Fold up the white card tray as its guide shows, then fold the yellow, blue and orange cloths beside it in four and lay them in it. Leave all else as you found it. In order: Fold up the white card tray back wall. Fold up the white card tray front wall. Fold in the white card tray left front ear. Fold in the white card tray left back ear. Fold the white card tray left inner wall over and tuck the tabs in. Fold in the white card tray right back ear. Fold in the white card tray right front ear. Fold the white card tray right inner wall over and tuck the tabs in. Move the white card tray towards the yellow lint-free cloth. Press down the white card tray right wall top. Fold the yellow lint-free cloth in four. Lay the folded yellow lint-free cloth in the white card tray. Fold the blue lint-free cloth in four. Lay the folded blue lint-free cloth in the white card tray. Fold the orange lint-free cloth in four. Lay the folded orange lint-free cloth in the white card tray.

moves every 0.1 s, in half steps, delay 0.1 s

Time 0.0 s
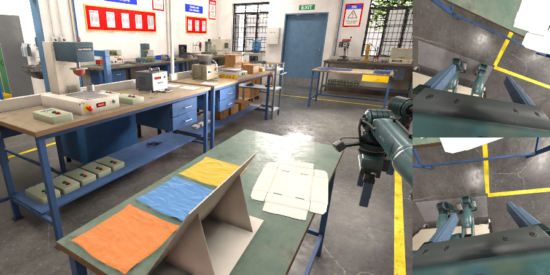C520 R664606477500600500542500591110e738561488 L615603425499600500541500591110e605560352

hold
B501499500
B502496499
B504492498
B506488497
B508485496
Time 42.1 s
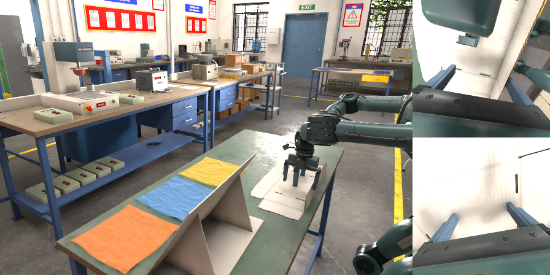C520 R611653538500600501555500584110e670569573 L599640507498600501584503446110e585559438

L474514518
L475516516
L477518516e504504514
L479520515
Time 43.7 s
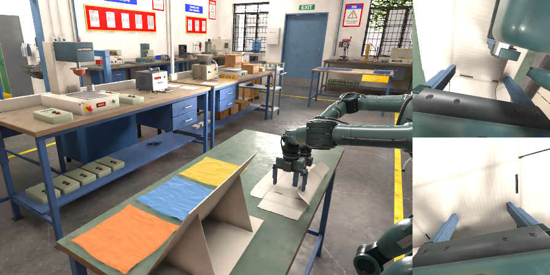C520 R611654538500600501555500584110e670569573 L591646512503600498584497445110e587564444

hold
hold
hold
hold
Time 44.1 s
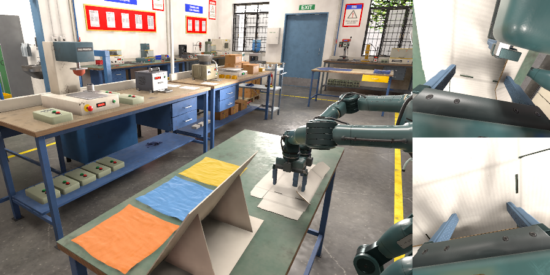C520 R611654538500600501555500584110e670569573 L591647512502600498584497445110e587564444

hold
hold
hold
hold
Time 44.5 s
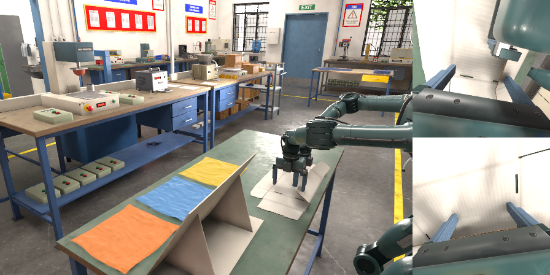C520 R611654538500600501555500584110e670569573 L591647512502600498584497445110e587564444

hold
hold
hold
hold
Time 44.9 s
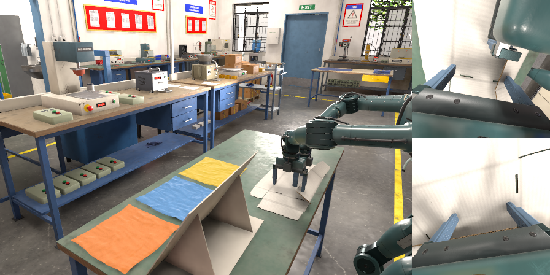C520 R611654538500600501555500584110e670569573 L591647512502600498584497445110e587564444

hold
hold
hold
hold
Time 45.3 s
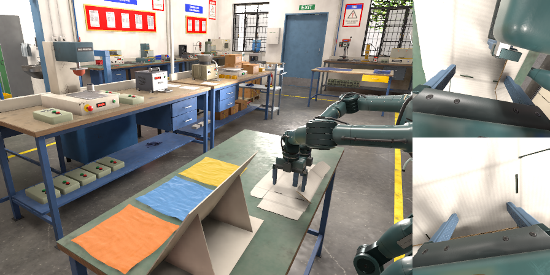C520 R611654538500600501555500584110e670569573 L591647512502600498584497445110e587564444

hold
hold
hold
hold
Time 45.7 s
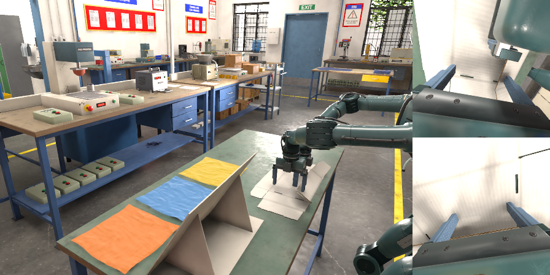C520 R611654538500600501555500584110e670569573 L591647512502600498584498445110e587564444

hold
hold
hold
hold
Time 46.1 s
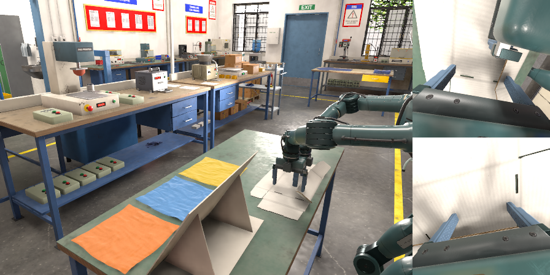C520 R611654538500600501555500584110e670569573 L591647512502600499584498445110e587564444

hold
hold
L498504501
L502494499
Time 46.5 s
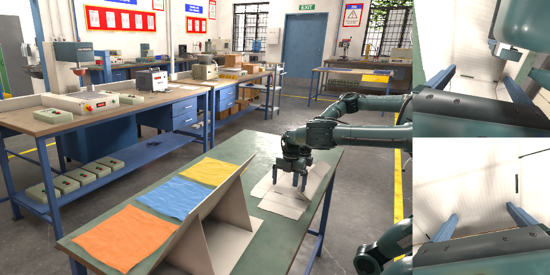C520 R611654538500600501555500584110e670569573 L591647512502600499584498445110e587564444

L508486494
L515482492
L520484489
L520484487
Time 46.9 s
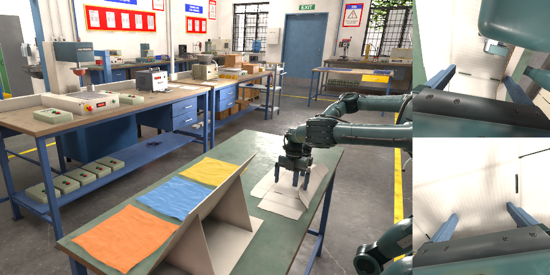C520 R611654538500600501555500584110e670569573 L593643511500600500584500446110e586562442

L513472491
L500458500
L486454506e501468498
L479458509e501472502
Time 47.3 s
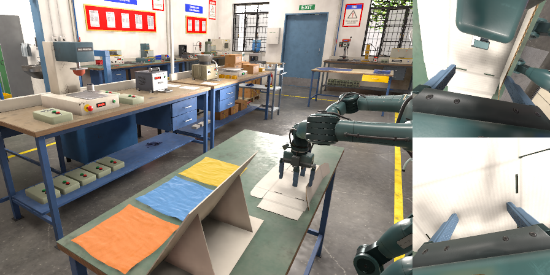C520 R611653538500600501555500584110e670569573 L596637509500600500584500446110e585558439

L485474508
hold
hold
hold
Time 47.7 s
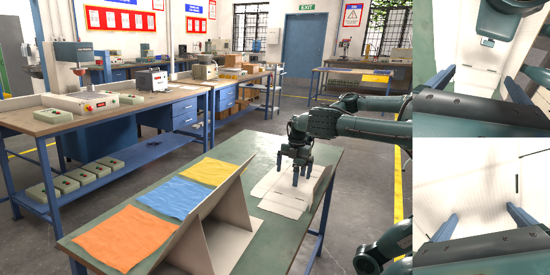C520 R611654538500600501555500584110e670569573 L593631510500600500584500446110e586554439

hold
L520504489500500500482
L540504476500500500463
L548504470
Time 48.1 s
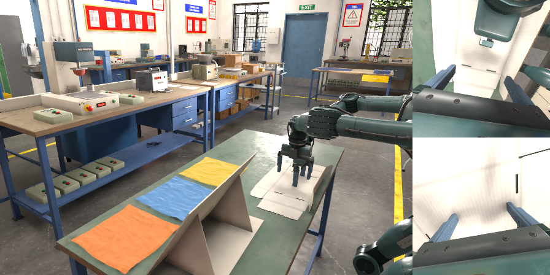C520 R611654538500600501555500584110e670569573 L595631509500600500584500446109e585554438

L549504472500500500460
L544508475498500499465
L540512478498502499466
L530520483
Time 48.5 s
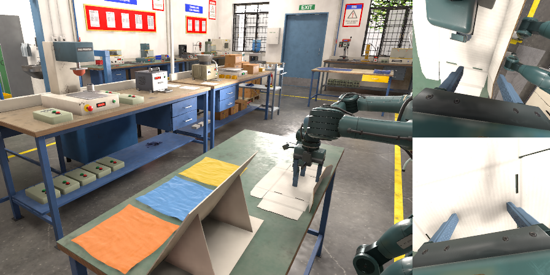C520 R611654538500600501555500584110e670569573 L605632503499600500584501446072e585553435

L520528487501500498477e500504500
L510534493e501510504
L505534497500500500490
L502534499
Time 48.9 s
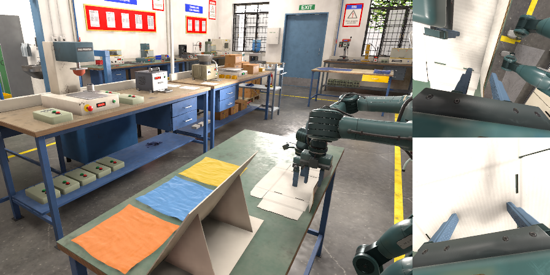C520 R611654538500600501555500584110e670569573 L611637500500600501584501446040e585555435

L502534501500500500495
L499534502
L498532501498500499495
L498532501
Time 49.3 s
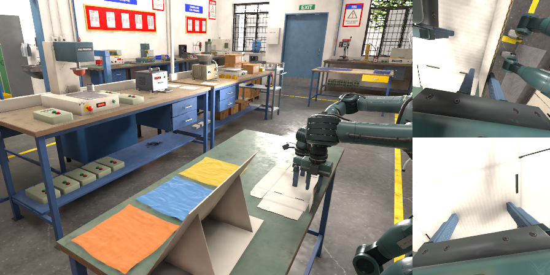C520 R611654538500600501555500584110e670569573 L611644499499600500584501446030e585559436

L498530501
L498520501
hold
hold
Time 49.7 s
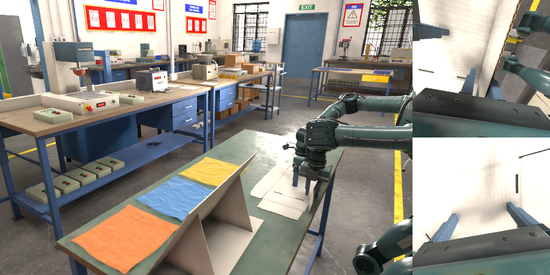C520 R611654538500600501555500584110e670569573 L611649499500600500584500446025e585562437

L498502499501500498475
hold
L499502502500500500500
hold
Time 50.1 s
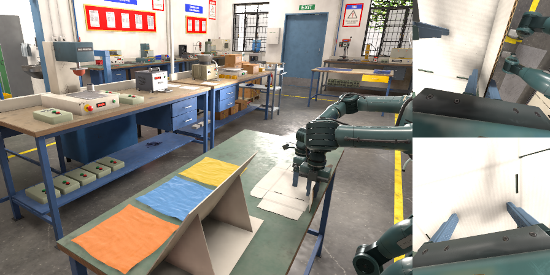C520 R611654538500600501555500584110e670569573 L611649499500600500584500446012e585563437

hold
hold
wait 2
R503508503
R503490505
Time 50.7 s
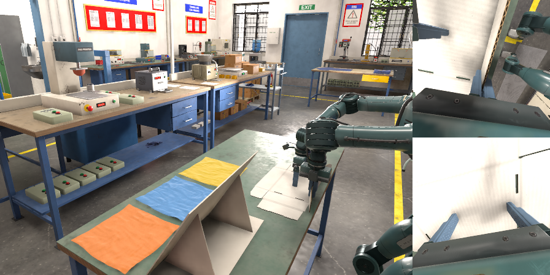C520 R611654538500600501555500584110e670569573 L611649499500600500584500446002e585563437

R502472509498502499500
R497452510500506500497
R497442512500510500500
R496436515500514500493
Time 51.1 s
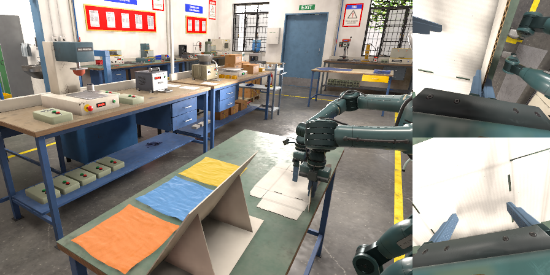C520 R611646540500600500557500582110e672566575 L611649500500600500584500445002e585563437

R495430517500520500500
R493426517500522500490
R493428517500524500500
R493434517499524498500
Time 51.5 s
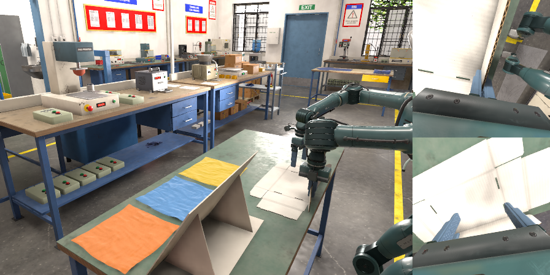C520 R609631544500600500569500573100e674559577 L611649500500600500584500445002e585562437

R492444514499526498500
R492454512499528498497
R493462509501530496500e497476495 L501500498501500502500
R492466506501530496500e494474492 L501500498504500507500
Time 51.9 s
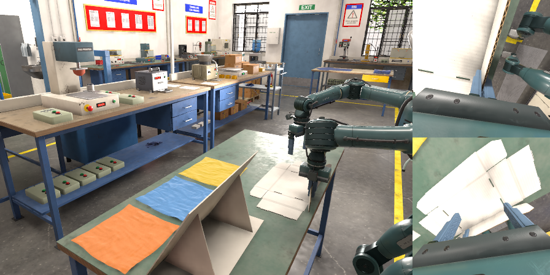C520 R608620547501600499582499557097e675553578 L611649500500600500584500446002e585562437

R490466506499530496500 L501500498509500513500
R492468506499530496496 L502500499512500518500
R491468508499532498500 L502500499514500523500
R491468508499532498500 L502500499517500528500
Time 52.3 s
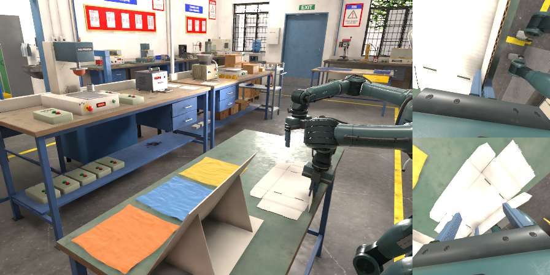C520 R606612548504600498593497537093e674548576 L612649499489599507583513446002e585561437

R492468506499530496500 L502500499517500528500
R492468506499530496497 L503502497517500528500
R495470505499532496500 L503502497518500530500
R497474503499532496500 L502504499520500533500
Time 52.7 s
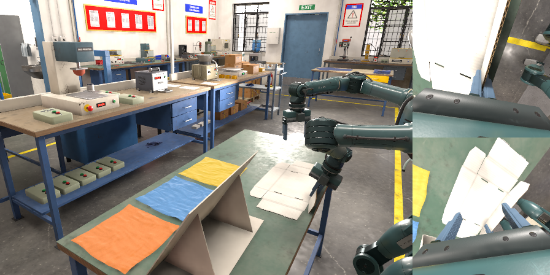C520 R604605550506600496599494515090e673546575 L612649498469593520578537450002e585562438

R498478501499530496500 L502504499518500532500e510524530
R501480498502532494500 L502504499520500533500
R504484495502532494500 L502504499518500530500
R507488491502532494496 L504504499517500530500
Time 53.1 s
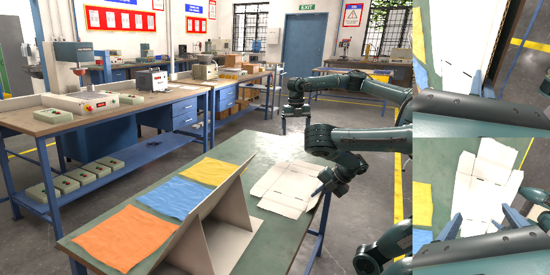C520 R604600550509599495599491491090e672543573 L613650498449580533567561457002e587568443

R508488494500532494500 L502504499517500530500
R508488494500532494497 L502504499517500528500
R507488491502532494500 L502504499516500525500e518546516
R507488491502532494500 L502502499514500525500e516552502
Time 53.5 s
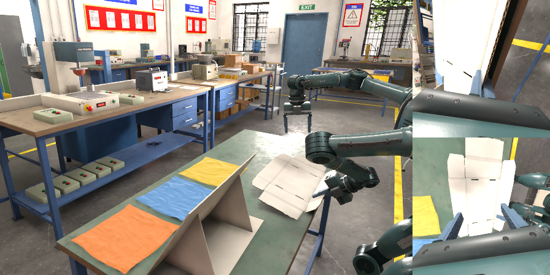C520 R606598548512599493594486467085e672542573 L614650498435563542553578466002e590576448

R507488491502532494500 L501502498513500520500
R506490493502530494500 L501502498508500515500e510532494
R503494497501518496500 L500502500504500507500
hold
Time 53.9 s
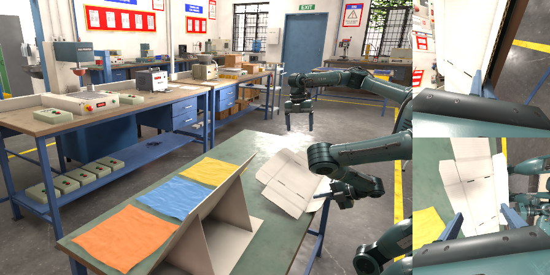C520 R607595546514599491583483447085e672540572 L614651497427550547542586473002e594585448

R500500500
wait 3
L500500500
L502500499
hold
hold
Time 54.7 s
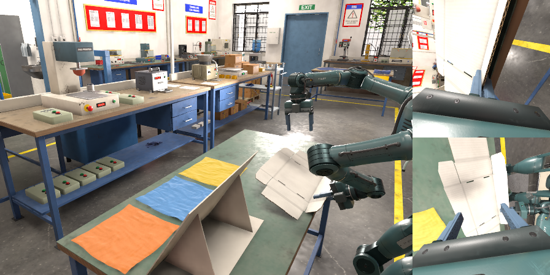C520 R607595546514599491583483447085e672539572 L614651497427550547542587473002e594586448

L500500500
hold
R492514506500502500495
R475538516
R462558523501500502491
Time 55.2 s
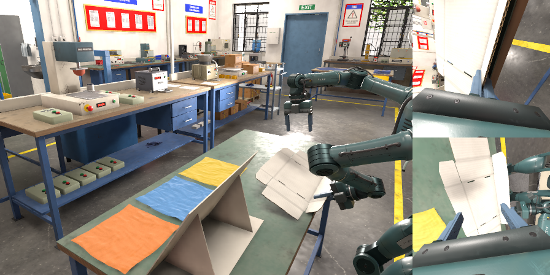C520 R606597547514599491583483446081e671540572 L614651497427550547542587473002e594586448

R459564526
R459562526501500504496
R457562525503500505500
R460560524503500503496
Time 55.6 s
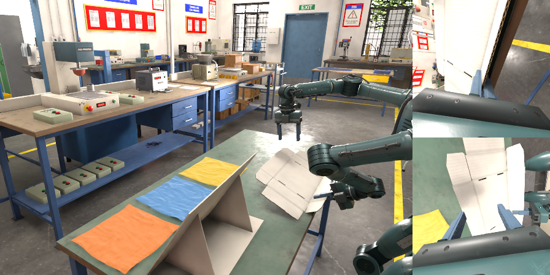C520 R597610553512599492583485446072e666548568 L614651497427550547542587473002e594586448

R465556521
R472550517
R482544512500500500500
R490540507498500499496
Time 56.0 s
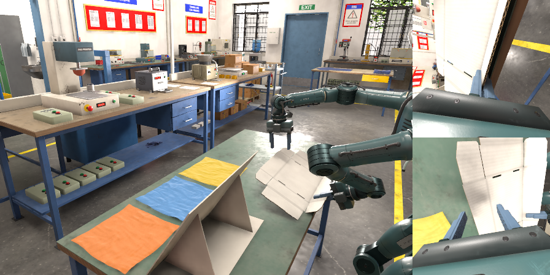C520 R591622557512599493583486446068e659556562 L614651497427550547542587473002e594586448

R495536503497500497500
R500532500497500495500
R501530498497500495500
R500530500497500495496
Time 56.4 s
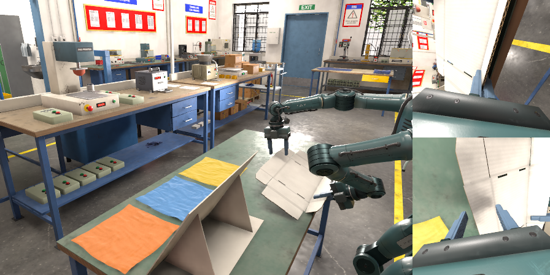C520 R590630557515598491583483446064e656562558 L614651497427550547542587473002e594586448

R500532500497500495500
R500526500499500498488
hold
R500502500500500500486 L500500500499500498500
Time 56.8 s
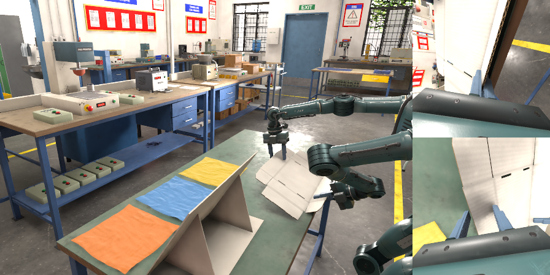C520 R590635557517598489582479447048e654567552 L614651497427550547542587473002e594586448

R501498498 L500498500497500495500e494502486
R500496500500500500487 L498498499494500492500e493500481
R498494501 L498498501493500488500
R500492500500500500489 L495496503490500485500
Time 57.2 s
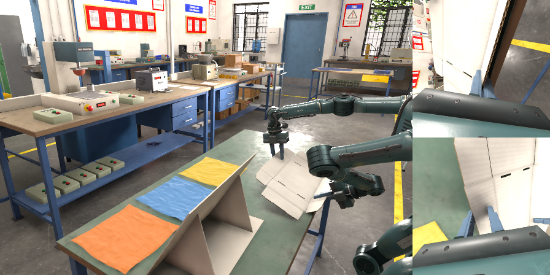C520 R590635558517598489582479447028e654567553 L614651497430555546546583470002e593586446

R503494497501500502500 L498498501487500480500
R505496497503500505490 L495498503486500477500
R507498496504500507490 L495496503486500477500
R508502494506500508492 L495496503486498477500
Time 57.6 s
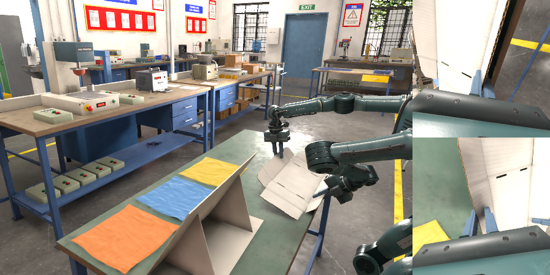C520 R591633557516598490582481446016e655565555 L614650497440570539558572462002e589581441

R510504493506498508492 L495496503484498477500e488470484
R513504491506500510494 L495498503482500474500
R520508489506500510495e528480539 L495498503482500474500
R520512489507500510500 L498498501483500472500e492472485
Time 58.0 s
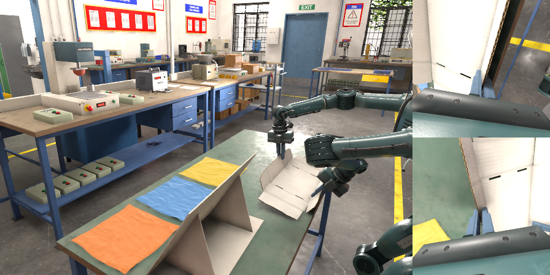C520 R593634555510599493583488446005e660562563 L613649498454584529570554454002e587574437

R515514492511500513500 L498498501483500472500
R510516494512500518500 L496498501483500472500
R508520494511500520500 L496498501483498472500
R507522496515500521500 L497500503482498474500
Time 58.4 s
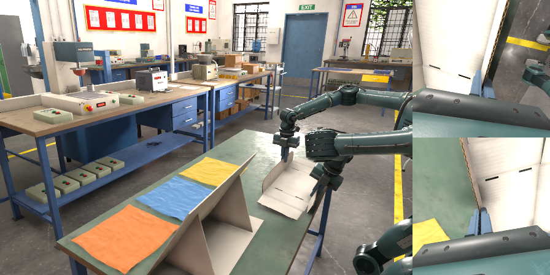C520 R596637553499600500584501445003e666558570 L612649498473595518579532448002e585569434

R509522496518500524500 L497500503482498474500
R510520494517500528500 L496500501482500474500e500490506
R510520494517500528500 L496502501482500474500
R507516496512500522500 L498502501485498479500
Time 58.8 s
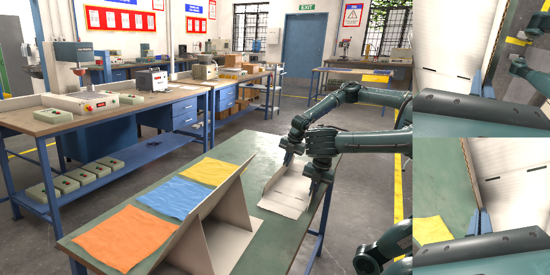C520 R598641552481597512582523447003e670556574 L611649499493600505583509445002e585567434

R503508497 L500502500493498490500
R500504500503500503500 L500502500
hold
hold
